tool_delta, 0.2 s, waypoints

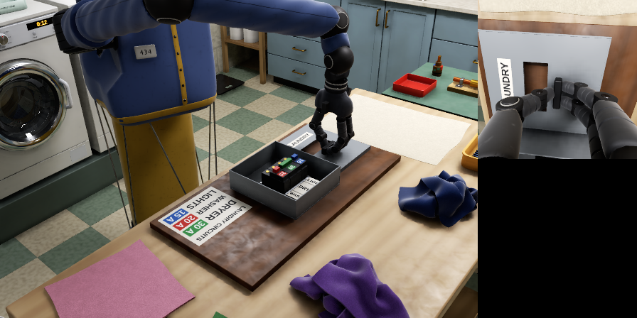R 225 753 1271, -5 100 4, 74 6 -67, 8, tips 0 -15 176, 15 15 178, -15 15 178. Base. Camera 808, -3 53 85, 100 5 0

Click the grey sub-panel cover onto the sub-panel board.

R500499485500500500492t500527486i500481492m500478490 B500500500
